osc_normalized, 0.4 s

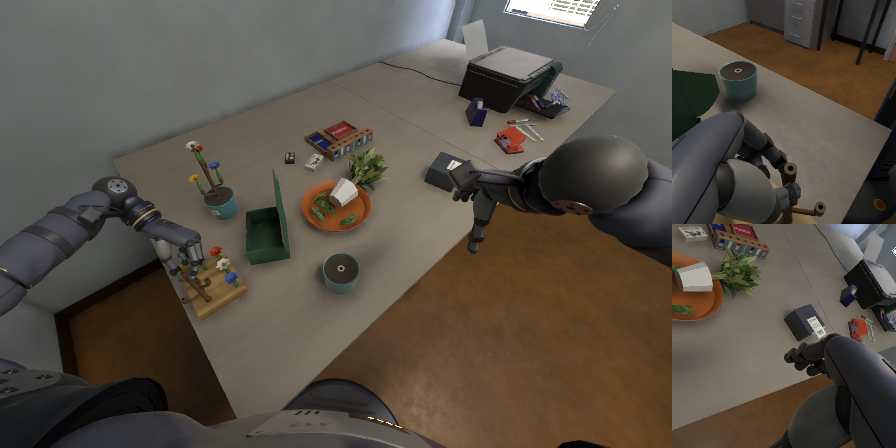R 441 -192 328, 0 0 -100, 100 0 0, 96, tips 15 -12 123, 21 106 124, 4 106 125, -13 107 122, -28 104 102. L 345 376 161, -58 -15 -80, -25 97 0, 0, tips 15 -37 124, 16 -58 125, 6 -43 72, -10 -40 64, -21 -39 58. Base. Camera 125 9 684, 61 7 -79, 12 -99 0

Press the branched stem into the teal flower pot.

[0.000, 0.000, 0.000, 0.000, 0.000, 0.000, -1.00, 0.000, 0.000, 0.000, 0.000, 0.000, 0.000, 0.000, 0.000, 0.000, 0.000, 0.000, 0.000, 0.000, 0.000, 0.000, 0.001, 0.000, 0.055, 0.000, 0.000, 0.000, 1.00, 0.000, 0.000, 0.000, 0.000, 0.000, 0.000, 0.001, -0.002, -0.025, 0.001, 0.000, -0.026, 0.000, -0.006, -0.011, 0.000, 0.000, 0.000]
